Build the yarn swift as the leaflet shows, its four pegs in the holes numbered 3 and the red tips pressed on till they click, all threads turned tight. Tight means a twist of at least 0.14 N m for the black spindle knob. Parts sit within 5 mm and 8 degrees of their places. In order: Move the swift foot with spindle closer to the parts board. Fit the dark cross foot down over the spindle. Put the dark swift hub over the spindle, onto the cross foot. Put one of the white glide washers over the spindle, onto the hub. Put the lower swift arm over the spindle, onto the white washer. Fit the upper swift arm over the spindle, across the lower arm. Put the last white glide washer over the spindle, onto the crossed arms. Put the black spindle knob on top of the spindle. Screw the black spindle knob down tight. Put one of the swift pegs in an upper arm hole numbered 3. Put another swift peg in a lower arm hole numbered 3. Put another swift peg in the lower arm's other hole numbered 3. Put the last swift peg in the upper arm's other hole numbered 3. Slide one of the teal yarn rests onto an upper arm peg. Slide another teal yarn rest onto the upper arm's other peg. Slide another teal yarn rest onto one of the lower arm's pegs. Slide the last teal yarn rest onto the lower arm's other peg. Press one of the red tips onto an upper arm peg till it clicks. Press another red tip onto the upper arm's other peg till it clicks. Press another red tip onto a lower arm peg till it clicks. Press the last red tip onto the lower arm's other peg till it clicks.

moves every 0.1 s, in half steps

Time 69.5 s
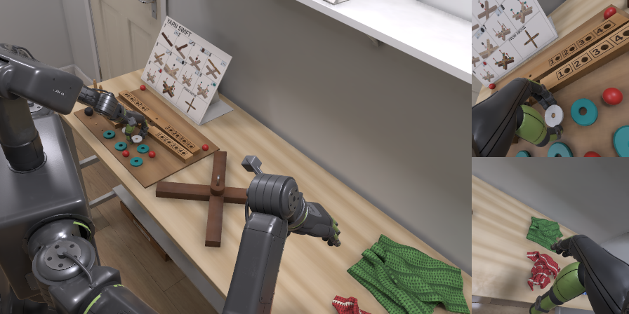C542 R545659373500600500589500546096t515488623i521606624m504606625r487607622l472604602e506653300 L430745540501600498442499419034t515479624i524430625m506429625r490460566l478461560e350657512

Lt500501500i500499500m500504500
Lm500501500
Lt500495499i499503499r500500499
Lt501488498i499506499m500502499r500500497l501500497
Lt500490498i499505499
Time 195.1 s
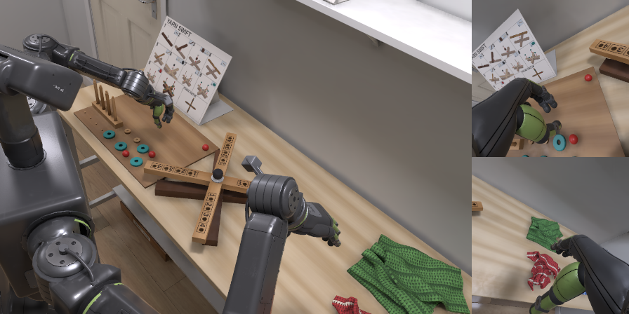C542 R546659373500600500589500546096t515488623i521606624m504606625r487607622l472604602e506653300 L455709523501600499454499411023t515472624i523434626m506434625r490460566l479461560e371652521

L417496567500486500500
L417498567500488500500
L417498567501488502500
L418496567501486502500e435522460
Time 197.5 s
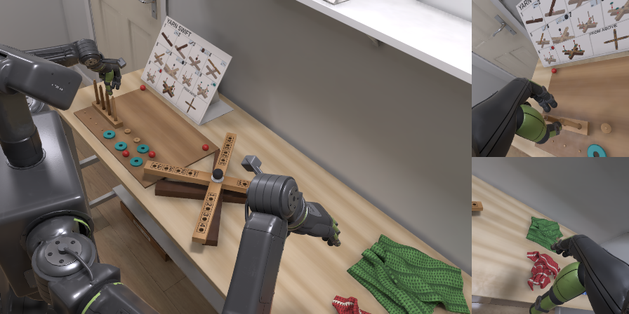C542 R545659373500600500589500546096t515488623i521606624m504606625r487607622l472604602e506652299 L407709564501600499480499402025t515473625i524433626m506434626r490460566l479461560e336660500

L497508495
L494520492
L494532492
L496536495
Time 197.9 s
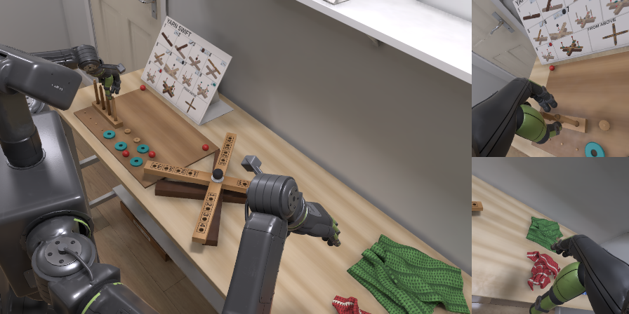C542 R545659373500600500589500546096t515488623i521606624m504606625r487607622l472604602e506652299 L407714562501600499480499402025t515473625i524433626m506434626r490460566l479461560e336660499

L498534496
L499530498
L499522498e499510498
L499514498e499510498
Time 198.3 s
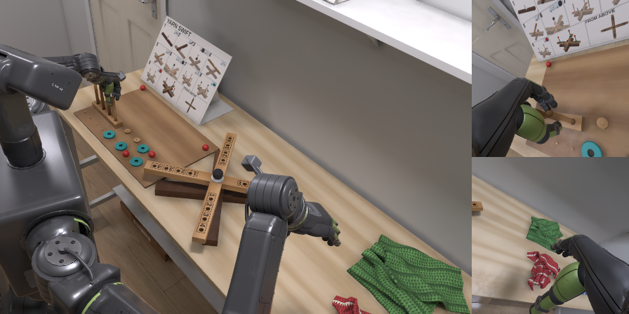C542 R545659373500600500589500546096t515488623i521606624m504606625r487607622l472604602e506652299 L407721562502600499480499402025t515473625i524433626m506434626r490460566l479461560e336661500

Le500502500
hold
hold
Lt500494500i500507500m500506500
hold
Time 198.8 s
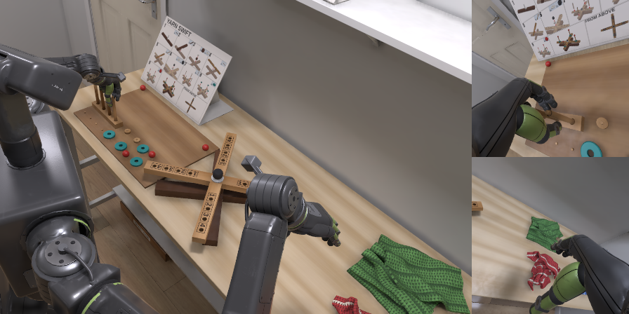C542 R545659373500600500589500546096t515488623i521606624m504606625r487607622l472604602e506652300 L406721562502600499480499402023t515473625i524434626m506434626r490460566l479461560e336661500

Li500507500m500506500
Lt500495500i500507500m500506500
Lt500495500i500507500m500506500
Lt500495500i500508499m500506499
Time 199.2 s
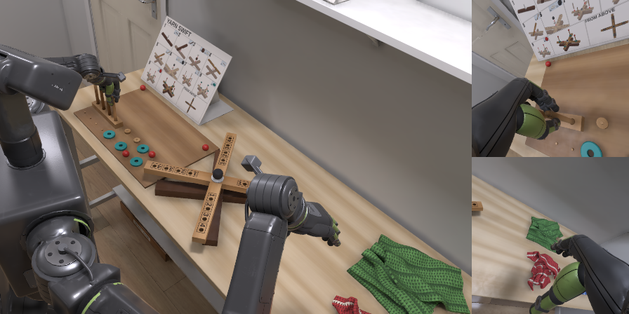C542 R545659373500600500589500546096t515488623i521606624m504606625r487607622l472604602e506652300 L406721562502600499480499402009t515466625i524443626m506442626r490460566l479461560e336661500

Lm500506499
Lt500496499m500502499
Lt501491497i499504498m500503498r500500498l500500498
Lt501486495i498505498m500504497r500500497
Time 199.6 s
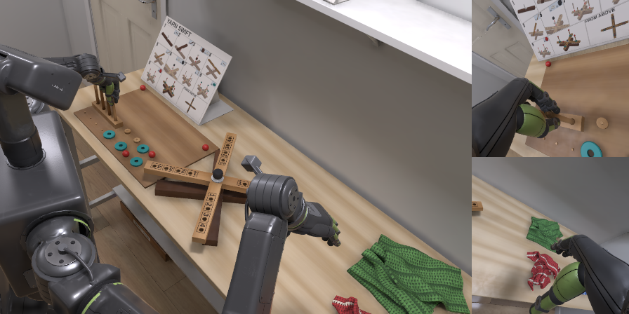C542 R545659373500600500589500546096t515488623i521606624m504606625r487607622l472604602e506652300 L406721562502600499480499402004t515465625i524447626m506444626r490460566l479461560e336661500

Lm500506497l500500497
Li498506498m499507497r500500497l501500497
Lr500500497
Ll501500498
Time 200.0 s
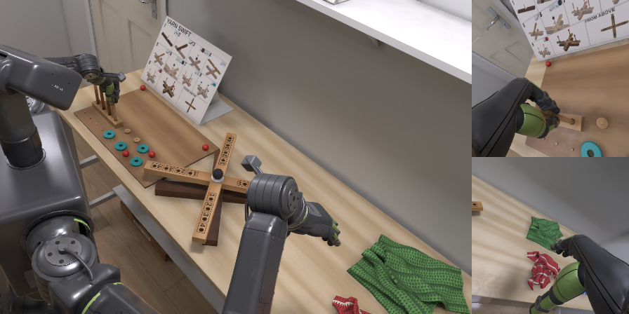C542 R545659373500600500589500546096t515488623i521606624m504606625r487607622l472604602e506652300 L406721562502600499480499402002t515463624i524447626m506444625r490460562l479461556e336661500

Lr500500497l500500498
L499496498
L499480498r500500497l500500498
L503460497
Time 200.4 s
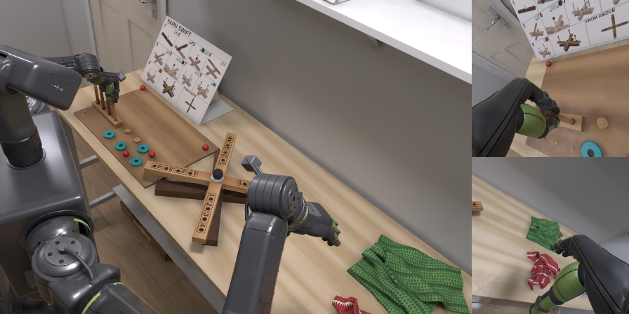C542 R545659373500600500589500546096t515488623i521606624m504606625r487607622l472604602e506652300 L406719562502600499480499402002t515463624i524448626m506444625r491460559l479460554e336661499

L511438490r499499498l500499498
L525426482500502500500
L553434467500510500500
L577452451500520500500r500499499l500499499
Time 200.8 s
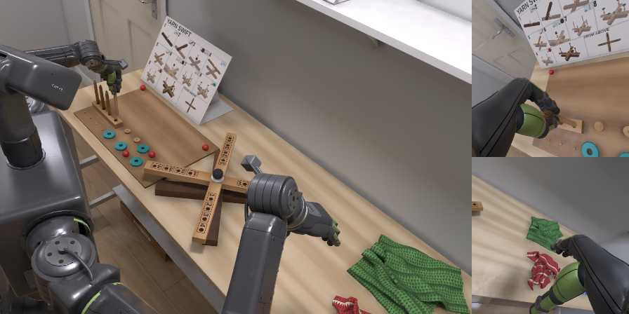C542 R545659373500600500589500546096t515488623i521606624m504606625r487607622l472604602e506652300 L412706559502600499477500403002t515463624i524448626m506444625r490459558l479459552e337660501

L587466444500522500500
L588470444500520500500e544490537
L592470442500518500500r500499499e552492540
L591470440500518500500
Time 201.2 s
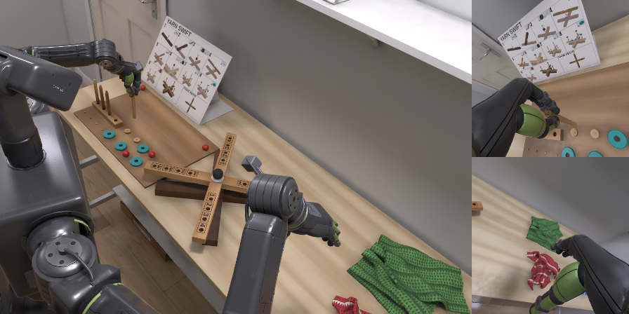C542 R545659373500600500589500546096t515488623i521606624m504606625r487607622l472604602e506653300 L431699547501600499462500407002t515463624i524448626m506444625r490458557l478459551e347657509

L590474443500518500500
L589480441499518498500
L591482440499520498500
L590484438500522500500
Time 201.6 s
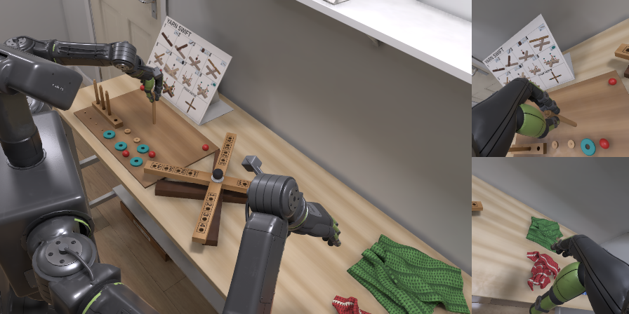C542 R546659373500600500589500546096t515488623i521606624m504606625r487607622l472604602e506652300 L451695534501600499450500413002t515463624i524448626m506444625r490458556l478459551e361652517

L591488440500520500500
L591492440499520498500
L590496438499520498500
L590496438502520499500e595478511
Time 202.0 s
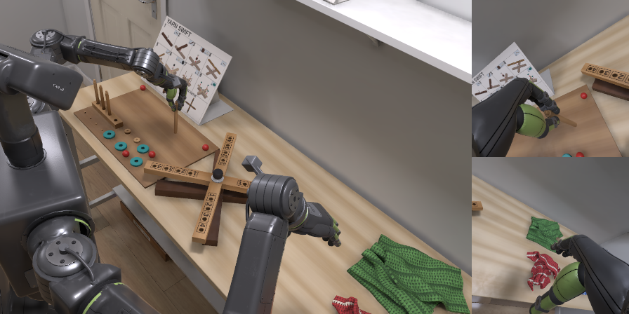C542 R546659373500600500589500546096t515488623i521606624m504606625r487607622l472604602e506652299 L470694522501600499437500422002t515463624i524448626m506444625r490458556l478459551e380648522

L591496440502520499500e593474505
L589496441499520498500
L589498439499520498500
L589500439500520500500
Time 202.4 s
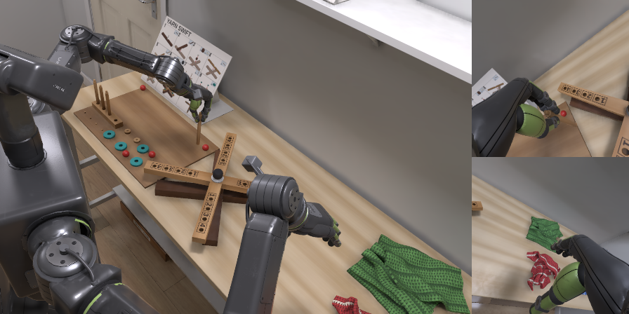C542 R546659373500600500589500546096t515488623i521606624m504606625r487607622l472604602e506652299 L490693509501600499426500432002t515463624i524448626m506444625r490458556l478459551e401643522

L589498439500522500500
L589500439499522498500e588494477
L588502442501520497500e588494470
L588502442502520499500e587496464
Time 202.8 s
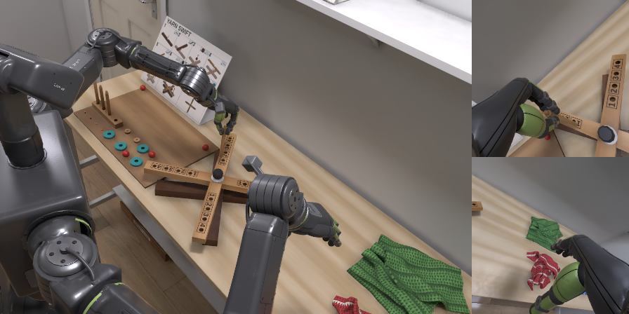C542 R546659373500600500589500546096t515488623i521606624m504606625r487607622l472604602e506652299 L510694497500600500417500445002t515463624i524448626m506444625r490458556l478459551e421642517

L587506440500518500500e584502459
L587506440499518498500e586504451
L588508442501518497500
L586510443501518497500
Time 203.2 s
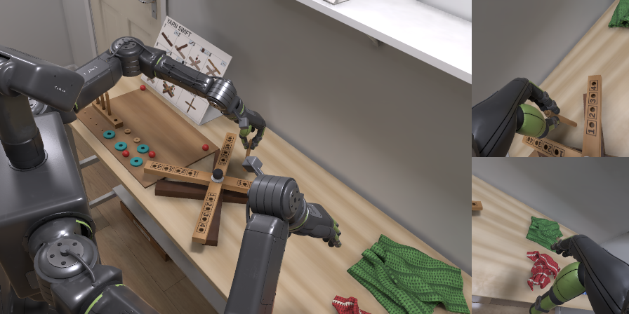C542 R546659372500600500589500546096t515488623i521606624m504606625r487607622l472604602e506653300 L530695484500600500410500457002t515463624i524448626m506444625r490458556l478459551e439643507

L579510448499518498500
L569508455500516500500
L551506467500512500500
L532502479501508497500
